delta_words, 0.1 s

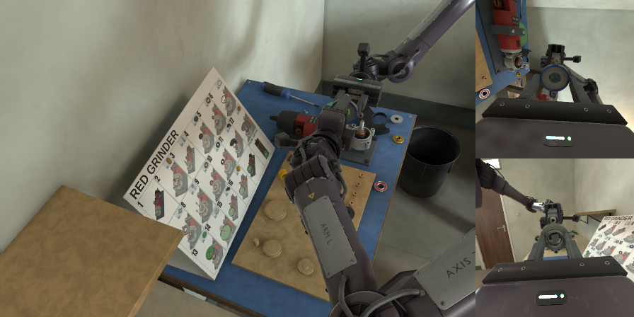R 168 663 705, -42 -26 -87, -90 0 43, 38. L 154 655 674, 42 26 87, 11 -97 23, 59. Base. Camera 898, -9 75 66, 99 12 0

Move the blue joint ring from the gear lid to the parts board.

R near 1 tipaway 0 close 10 L left 3 up 2 near 7 close 2 B500500500
